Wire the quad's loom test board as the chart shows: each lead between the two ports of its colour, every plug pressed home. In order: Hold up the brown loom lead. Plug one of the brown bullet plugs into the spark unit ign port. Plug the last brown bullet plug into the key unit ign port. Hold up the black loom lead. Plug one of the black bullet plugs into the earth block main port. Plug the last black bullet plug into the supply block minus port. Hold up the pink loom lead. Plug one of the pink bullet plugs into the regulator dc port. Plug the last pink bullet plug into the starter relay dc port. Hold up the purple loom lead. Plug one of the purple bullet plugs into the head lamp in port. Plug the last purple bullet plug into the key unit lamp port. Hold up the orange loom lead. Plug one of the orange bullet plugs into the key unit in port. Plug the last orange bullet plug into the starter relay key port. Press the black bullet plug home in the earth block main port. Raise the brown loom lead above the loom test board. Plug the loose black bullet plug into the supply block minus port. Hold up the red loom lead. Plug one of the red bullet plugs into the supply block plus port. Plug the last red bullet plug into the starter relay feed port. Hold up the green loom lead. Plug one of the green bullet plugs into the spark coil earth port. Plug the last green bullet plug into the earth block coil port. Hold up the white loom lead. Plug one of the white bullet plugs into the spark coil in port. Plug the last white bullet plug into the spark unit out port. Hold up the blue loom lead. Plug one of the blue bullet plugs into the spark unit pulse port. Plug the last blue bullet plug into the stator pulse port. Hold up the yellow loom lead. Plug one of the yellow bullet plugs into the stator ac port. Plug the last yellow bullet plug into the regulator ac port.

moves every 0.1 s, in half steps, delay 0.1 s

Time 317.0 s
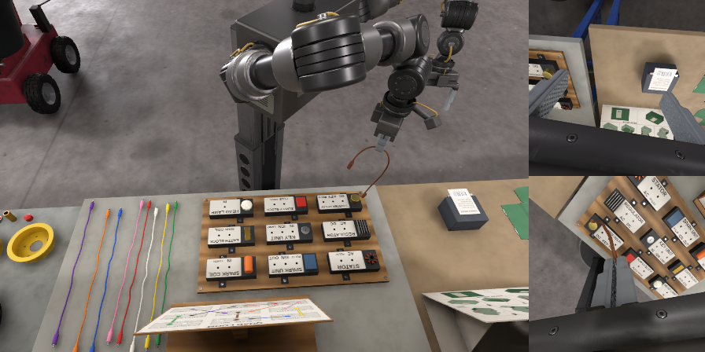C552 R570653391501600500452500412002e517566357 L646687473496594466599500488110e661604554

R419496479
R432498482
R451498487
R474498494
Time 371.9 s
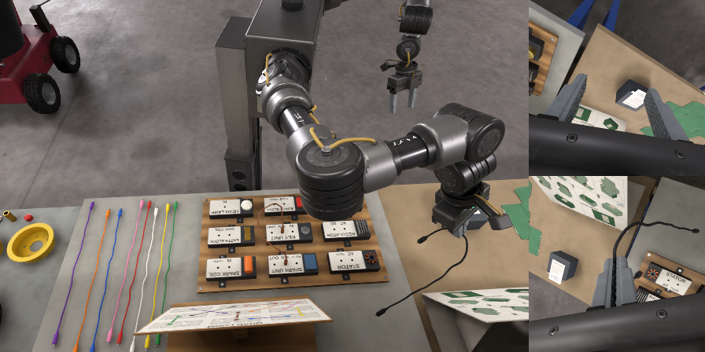C552 R609657340534593490429518432002e529593327 L624691476513594469592500540069e629602552

R526476629488442526500e590420559
R522480630492444524500e589434563
R516482632495446521500e583436570
R513486634497448520500e576434579
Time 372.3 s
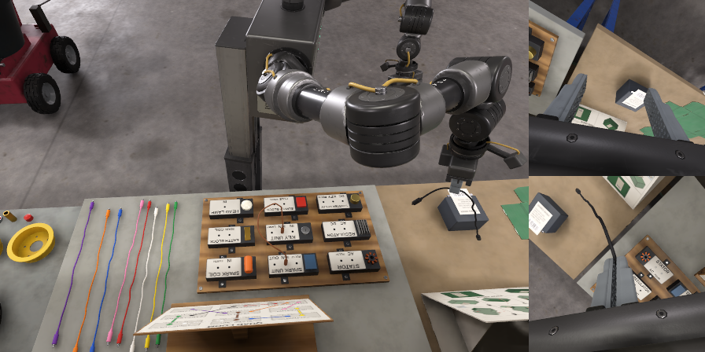C552 R613653367521598493461502408002e547578341 L625691476513594469592500540069e629601552

R506490634498452518500e570444581
R503492637500456517500e570458581
R503494635502458516500e567470580
R500496634502458516500
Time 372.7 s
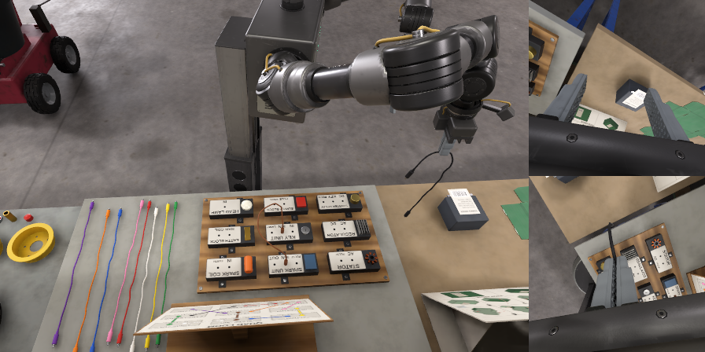C552 R614651395510599496493497400002e561568358 L624691476513594469592500540069e629602552

R500496630503460514500
R501496619502464512500
R499498592503472509500
R499498562505480507500
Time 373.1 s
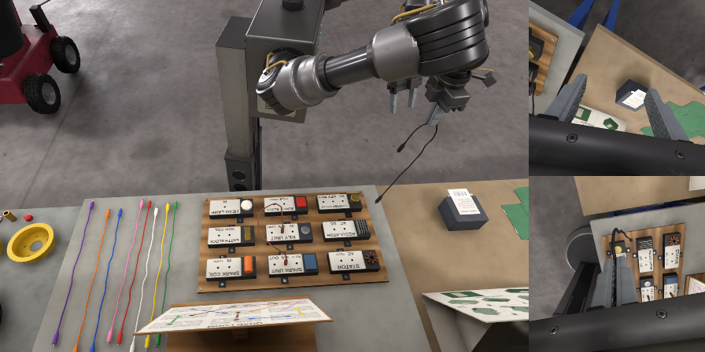C552 R614651419501600499519498402002e573565374 L625691476513594469592500540069e629602552

R500498528
hold
R499500496500500500500
R499500498
